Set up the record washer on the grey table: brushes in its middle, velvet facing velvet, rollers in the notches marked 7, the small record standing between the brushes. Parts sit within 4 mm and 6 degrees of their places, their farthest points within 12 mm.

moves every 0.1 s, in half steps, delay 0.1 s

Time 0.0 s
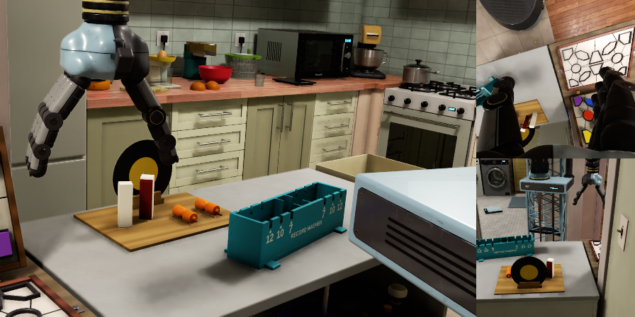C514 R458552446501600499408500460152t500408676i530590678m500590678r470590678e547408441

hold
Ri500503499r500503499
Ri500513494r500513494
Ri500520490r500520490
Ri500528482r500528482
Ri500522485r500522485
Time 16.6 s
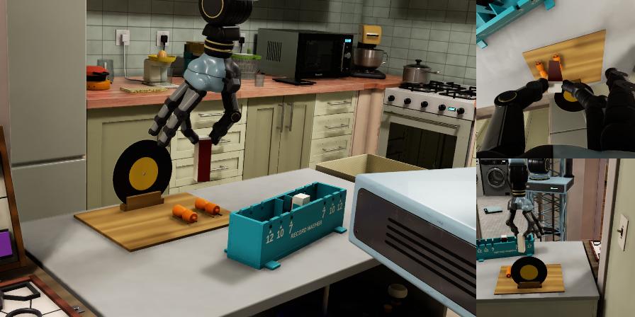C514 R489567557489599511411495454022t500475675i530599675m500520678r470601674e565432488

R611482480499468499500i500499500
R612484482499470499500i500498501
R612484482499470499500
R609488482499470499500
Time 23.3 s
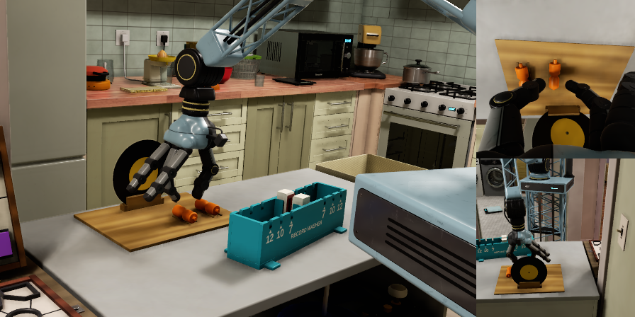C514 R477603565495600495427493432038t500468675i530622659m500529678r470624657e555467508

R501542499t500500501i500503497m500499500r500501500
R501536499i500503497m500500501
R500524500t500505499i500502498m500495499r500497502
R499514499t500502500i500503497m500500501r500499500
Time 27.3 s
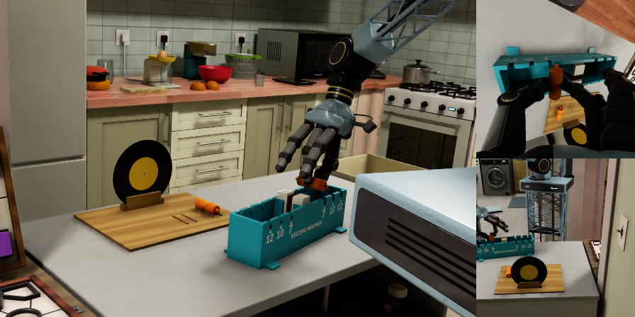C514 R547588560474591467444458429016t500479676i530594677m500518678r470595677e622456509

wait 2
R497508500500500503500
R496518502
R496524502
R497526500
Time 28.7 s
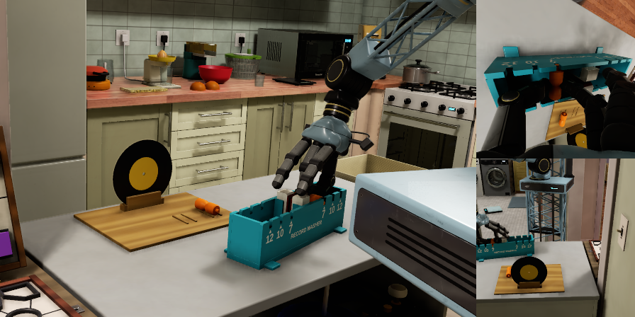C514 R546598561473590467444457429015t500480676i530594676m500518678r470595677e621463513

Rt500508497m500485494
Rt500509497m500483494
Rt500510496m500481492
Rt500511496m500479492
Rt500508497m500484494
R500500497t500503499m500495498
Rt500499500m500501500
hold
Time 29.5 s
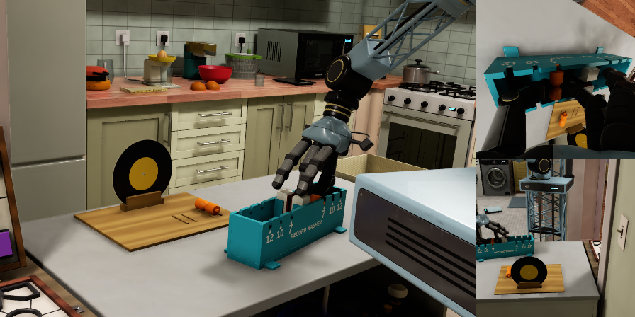C514 R546598561473590467444457429015t500480675i530594676m500518678r470595677e621463513

R500500500t500499500m500501500
Rt500499500m500501500
R500498500t500497500m500503500
R500488500t500494500i500510495m500505500r500510495
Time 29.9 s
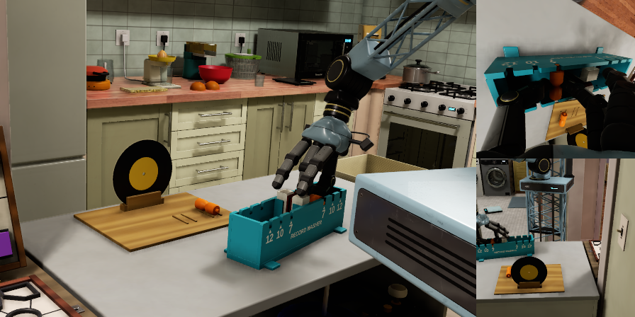C514 R546598561473590467444457429018t500479675i530594676m500521678r470595677e621463513

R500474500t500496500i500515492m500502500r500515491
R499450499503500500500t500495500i500517491m500504500r500517490
R492434501504500498500t500493500i500516490m500505500r500516489
R467440511507502495500i500514490r500514490
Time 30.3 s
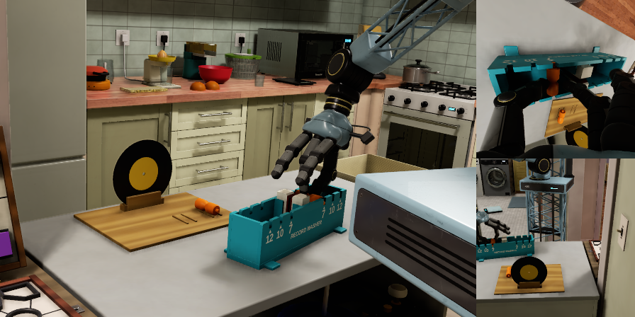C514 R546592561473591467444458429027t500474675i530607670m500524678r470608670e622459511

R437460519511504491500i500512491m500504500r500511491
R414488528512506487500r500508494
R404510530513506488500i500504496
R401526530512504489500
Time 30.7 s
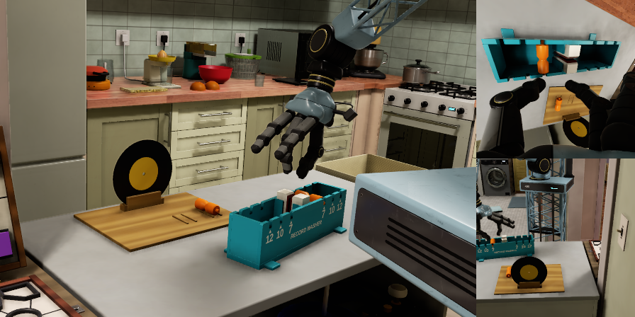C514 R534583565478594474440466428037t500469675i530623658m500529678r470622659e611452509

R404530530512504489500i500501499
R401532530513506488500
R401530530515506489500
R401534530515504489500
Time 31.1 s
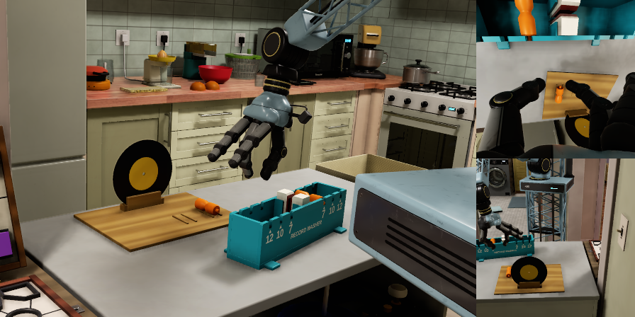C514 R514589571485597483435478428038t500468675i530625657m500530678r470624657e589458512

R408536531514504491500
R419540525511504491500
R437538519509504492500
R464532511507502495500
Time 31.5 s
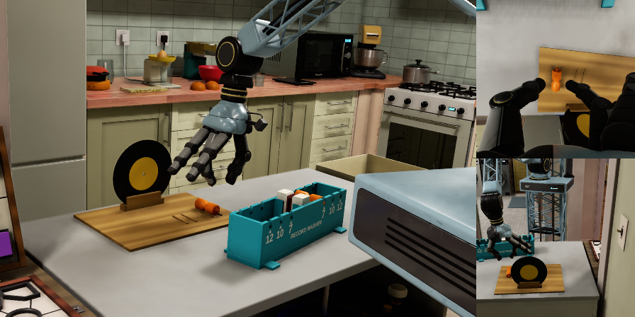C514 R494597578493599491431489428038t500468675i530625657m500530678r470624657e569467513

R486522507
R497512503503500500500
R500506500503500500500
R499502499
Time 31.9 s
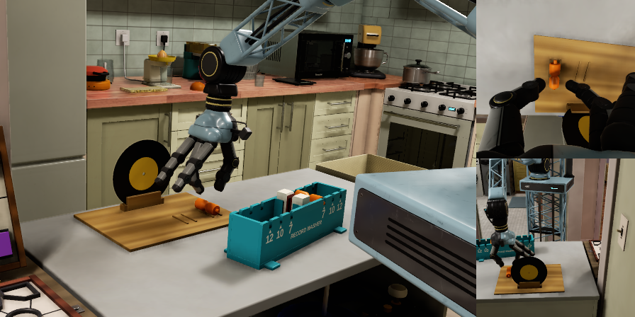C514 R489602580495600494430492429038t500468675i530625657m500530678r470624657e562472513

R500500500
hold
hold
hold
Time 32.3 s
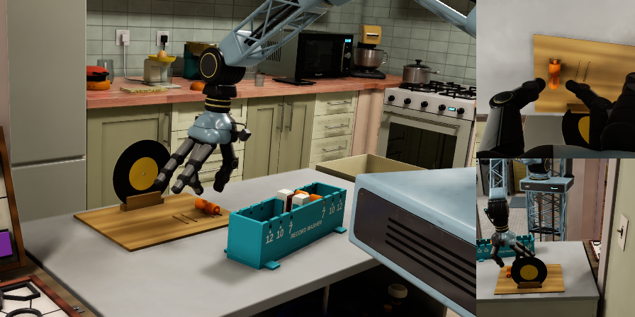C514 R489602580495600495430493429038t500468675i530625657m500530678r470624657e562472512

R500510500t500502500m500497500
R501520501t500501500m500497499
R500534500t500505499i500496503m500491498r500498502
R500540500t500501500i500500499m500498500r500500499
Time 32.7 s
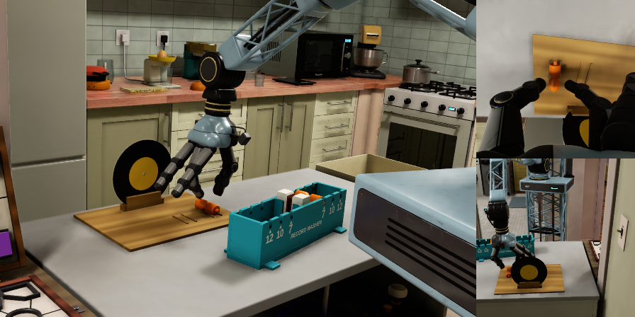C514 R489605580495600495430493429035t500469675i530625657m500527678r470624657e562474513

R500536500t500501500i500501500m500498500
R501526501t500505499i500497503m500493498r500497502
R501514501t500501501i500502499m500499501r500503497
R500508500t500503501i500501499m500497501
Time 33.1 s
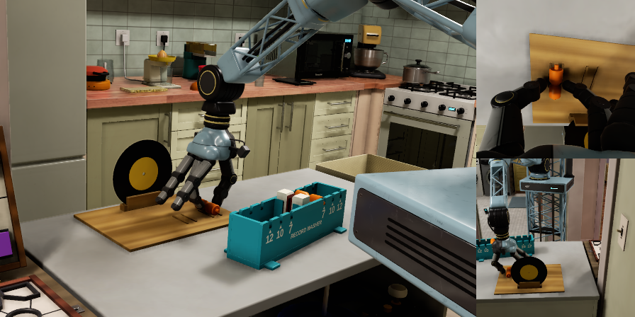C514 R489612580495600495430493429026t500472675i530623659m500521676r470618663e560478514

Rt500503501m500499502
Rt500504500m500496500
Rt500505500m500495500
Rt500505500m500495500
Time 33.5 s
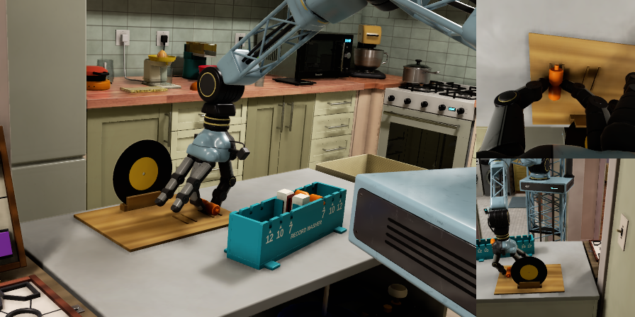C514 R489613580495600495430493429021t500475676i530624657m500520678r470620661e560479514

Rt500505500m500499500
Rt500502499i500500501m500495498
Rt500506497i500496504m500487494r500501499
Rt500511495i500493506m500479491r500497502
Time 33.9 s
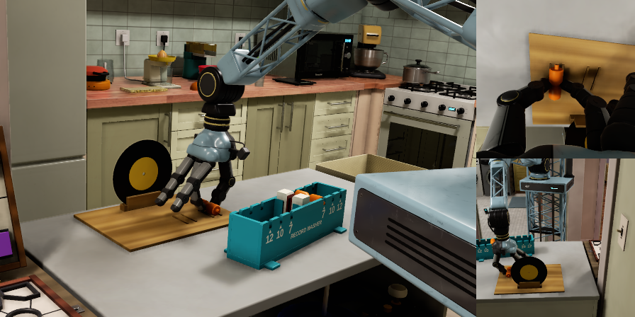C514 R489613580495600495430493429017t500478676i530625657m500519678r470620661e560479514

R500498500t500512495i500493506r500494505
R500486500i500492506r500494505
R501474499500504500500t500512496i500492506r500496503
R501460499499516501500i500492506r500496503
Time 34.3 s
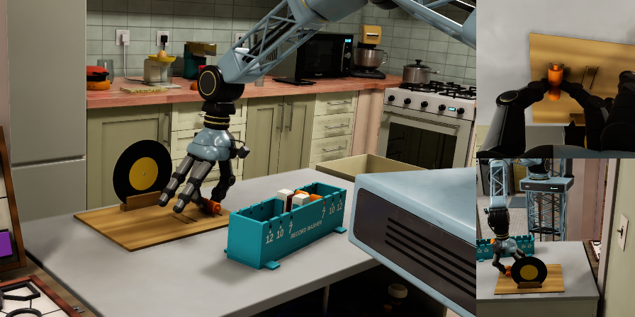C514 R489611580495600495430493429015t500478675i530616664m500516677r470612667e560479514

R504454498497528503500i500492505
R507456495497534503500i500492505
R508460491496536504500i500492505r500498501
R508466488496538504500i500492505e519462490
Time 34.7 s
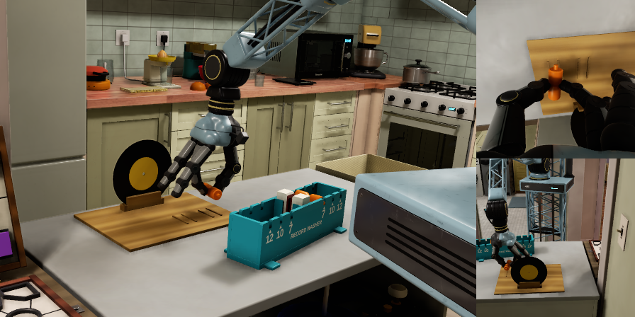C514 R490602579492600495417491445015t500478675i530607670m500516677r470609670e562471512

R509470490497538503500i500492504e518462489
R510472485497536503500i500495502r500497501e515460486
R510474485498536506500i500497501r500496502e512458484
R515478484498538506500i500496501r500495503e512458481
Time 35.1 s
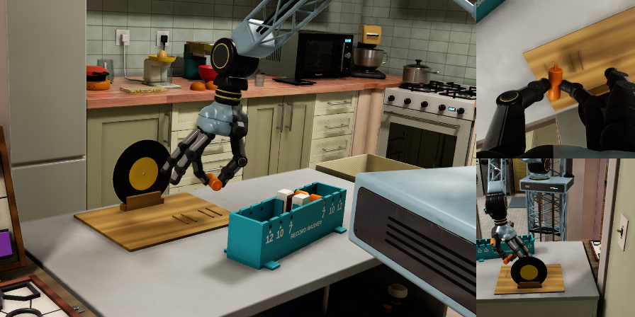C514 R492596576488599496405487470015t500478675i530598675m500516677r470606671e566462510

R515480484499538504500r500494503e510458480
R516480482499536504500
R514482481499536504500
R516484479499536504500r500497501
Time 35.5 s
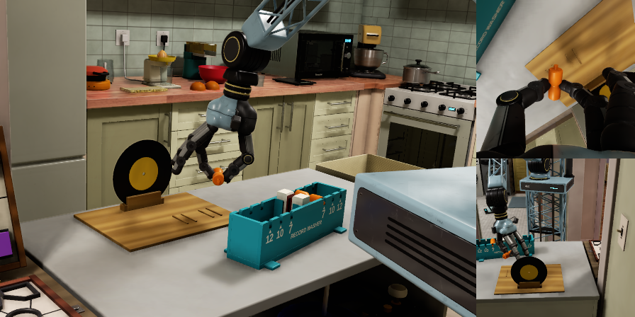C514 R495592572484599499401484498015t500478675i530594676m500516677r470599675e568453505

R514486478500536506500r500496501
R518486476502536504500
R518488476500538503500
R517488475502538504500
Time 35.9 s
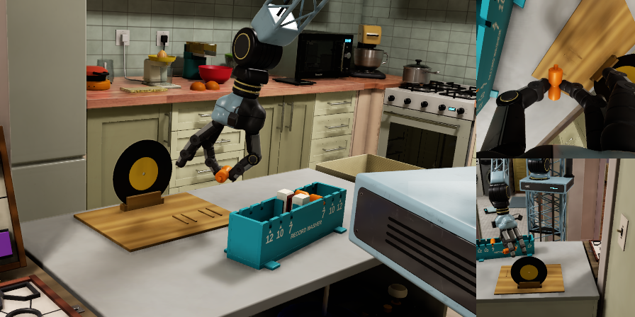C514 R499589568481598505405480525015t500478675i530594676m500516677r470595676e568444500

R517490475502536504500
R520490475502536504500
R521492473502536504500
R519492472503536503500
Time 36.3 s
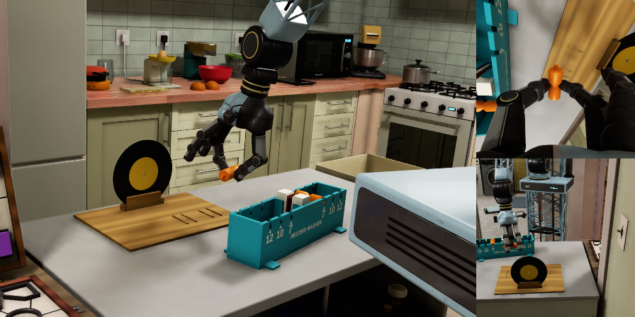C514 R502587563480597512417477550015t500478675i530594676m500516677r470595676e566436493

R519492472503538503500
R518490473503538503500
R518492473503536503500
R517492472503536503500
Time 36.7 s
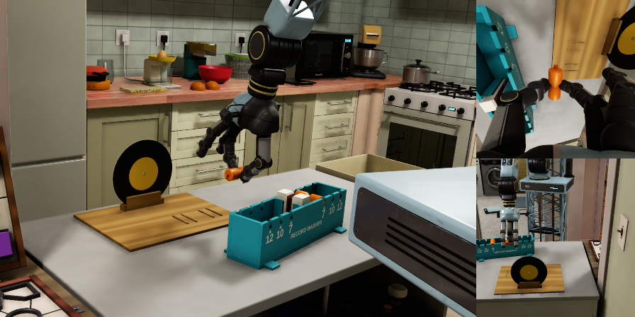C514 R507585557482596520435473571015t500478675i530594676m500516677r470595676e561429484

R517492472503538503500
R519492472501538501500
R519492472503536500500
R518492473504536501500
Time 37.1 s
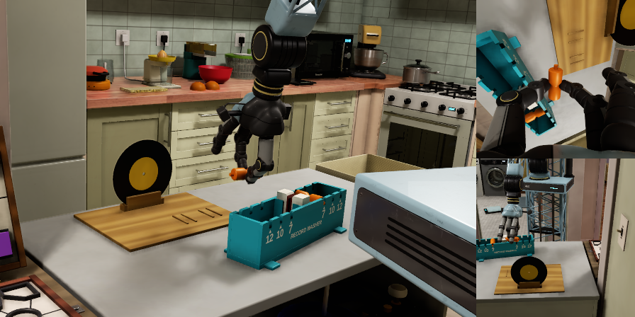C514 R511583551486596526458471586015t500478675i530594676m500516677r470595676e554424474

R517492472506538500500
R517492472506538500500
R517494472506536500500
R518496473503536500500
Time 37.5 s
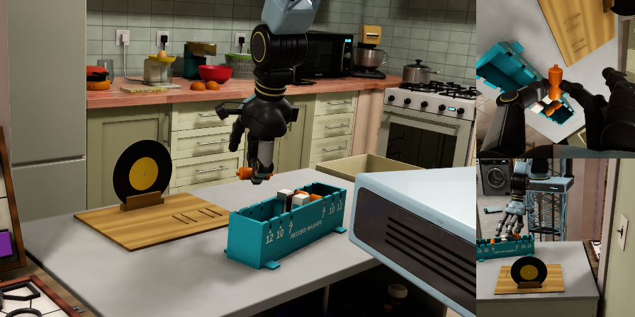C514 R515581546494594532483467593015t500478675i530594676m500516677r470595676e543421462

R518498473503538500500
R517498475504538498500
R515500474505536497500
R514502475505536497500
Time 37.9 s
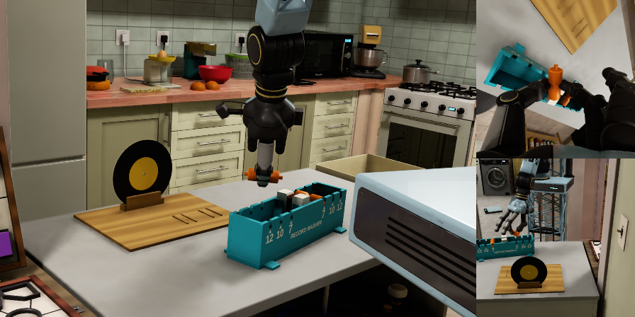C514 R519581540503593535510464593015t500478675i530594676m500516677r470595676e532422451

R514506478504538498500
R514510478503538497500
R513512479504538496500
R510516482504536496500
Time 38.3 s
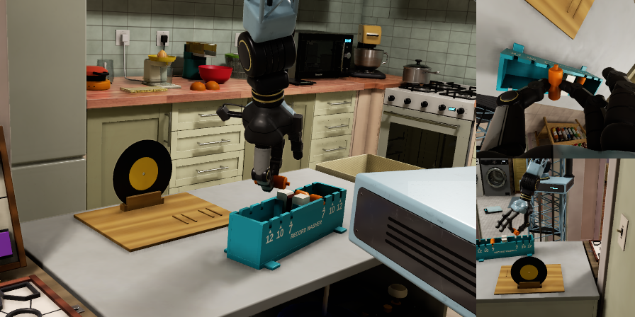C514 R522582535514592536535462586014t500478675i530594676m500516677r470595676e519427439

R508522485504536496500
R507524493503530497500
R503520497503522497500
R501512499501512499500
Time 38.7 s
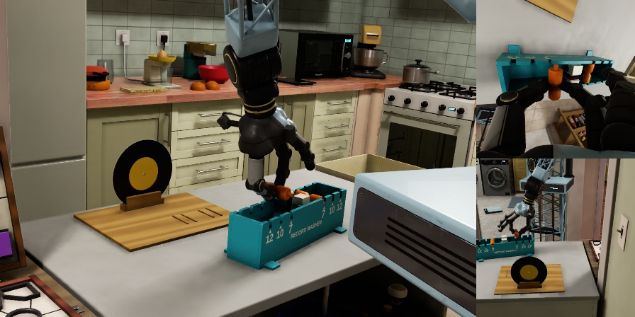C514 R524586533524591533553459574014t500478675i530594676m500516677r470595676e506437432

R501508499
hold
R500502500500500500500
R500500500
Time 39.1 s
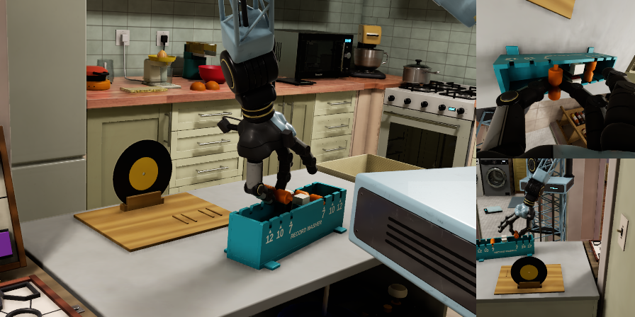C514 R524588533526591533556458572014t500478675i530594676m500516677r470595676e504440431

hold
hold
hold
R503508500500502497500
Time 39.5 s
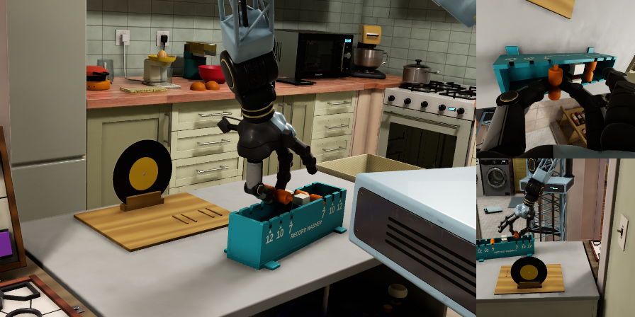C514 R524588533526591533556458571014t500478675i530594676m500516677r470595676e503440431

R506518502498502496500t500513495m500483493r500500501
R503524503
R503526503
R503528500
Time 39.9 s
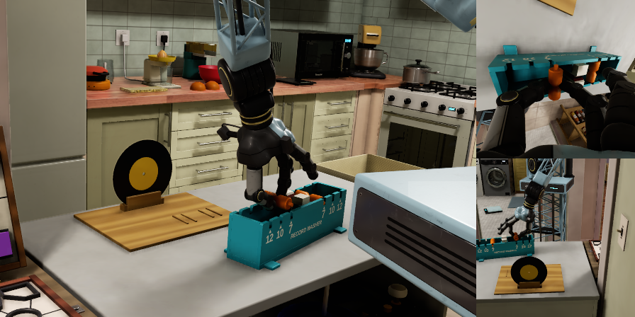C514 R525592533528591532556458571014t500479675i530594676m500516677r470595676e501443432

R501526499
R500522500
R500516500
R500510500
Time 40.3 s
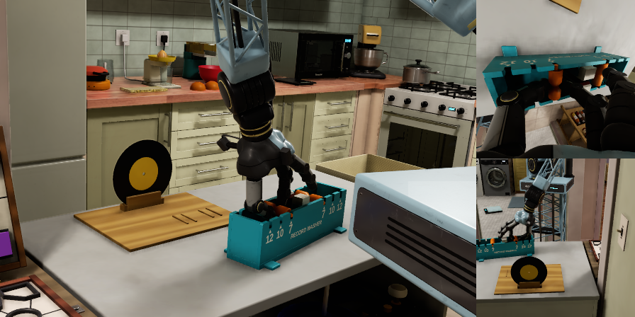C514 R525597533528590532556457571014t500479675i530594676m500516677r470595677e500447435

hold
hold
R500502500
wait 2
Rt500506498m500491497
R500500500t500499500m500499500
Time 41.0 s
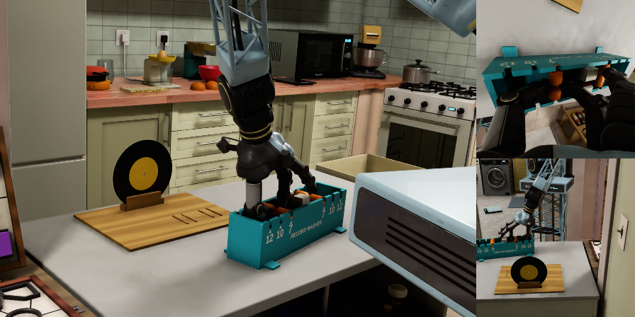C514 R525598533528590532556457571014t500479675i530594676m500517677r470595677e500447435

Rm500501500
Rt500499500
Rt500499500
R501498501t500498500i500502499m500501500r500502499
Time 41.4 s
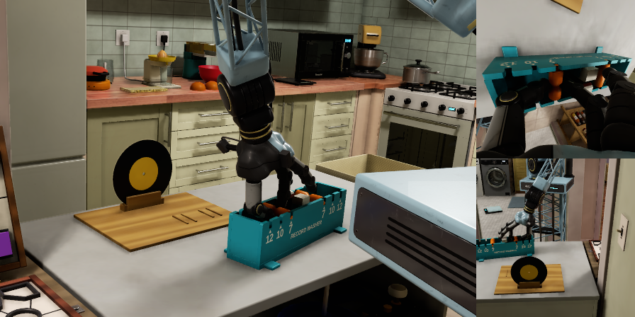C514 R525598533528590532556457571018t500478675i530594676m500519678r470595677e500447435

R501486501t500495500m500504500
R500472500t500499500m500501500
R500446500499496501500m500499500
R495428503497488500500t500502500i500510495m500499500r500510495
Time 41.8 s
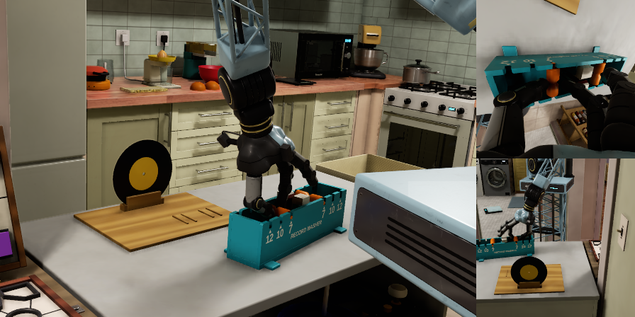C514 R525594533528591532556458572023t500475675i530596675m500521678r470596676e501445434

R477426517496478502500i500515492m500501500r500517490
R458438530495470503500i500521487r500516490
R444456539493466505500r500515490
R438468544492464503500t500500501i500511492r500513490
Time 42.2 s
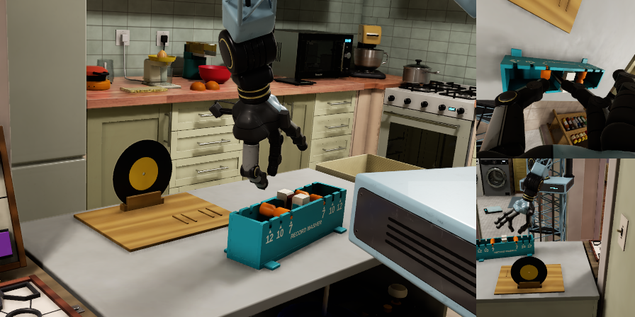C514 R518579537520592533542461582021t500476675i530612666m500521678r470612667e509434433

R433476545492462503500i500507495r500510492
R429482547493462505500i500505496r500505495
R432486547492464506500i500505497r500505496
R432486547490464505500
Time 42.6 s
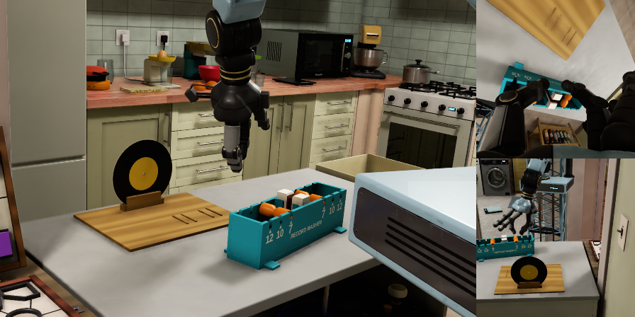C514 R504575547509594532519467593022t500476676i530622659m500521678r470620661e518429442

R433486545492464503500i500502498r500503497
R432486544493464502500r500504496
R432486544490464502500
R433486545490464502500r500503497e513526554
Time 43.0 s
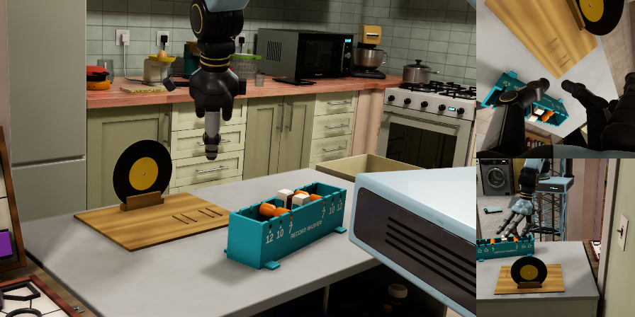C514 R489572556500596527493474596022t500476676i530624657m500521678r470620661e523431454

R435488547492464501500i500501500e509532553
R431486545492462501500e506538556
R429486547493462499500r500503497e502544555
R427488550493464499500r500503497
